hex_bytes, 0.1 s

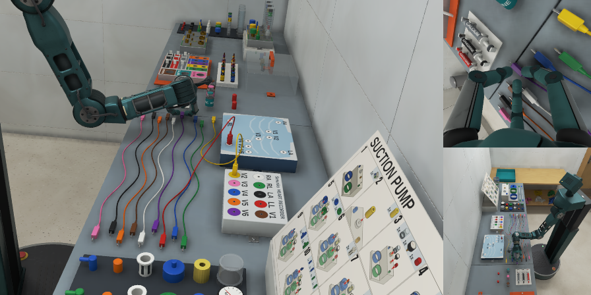R -74 671 1478, -2 81 58, 3 58 -81, 18, tips 0 -18 152, 15 9 153, -15 8 152. Base. Camera 705, 4 48 88, 100 -9 0

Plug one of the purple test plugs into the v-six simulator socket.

8017D3811800800800D2F800800800800800800800800800800800800
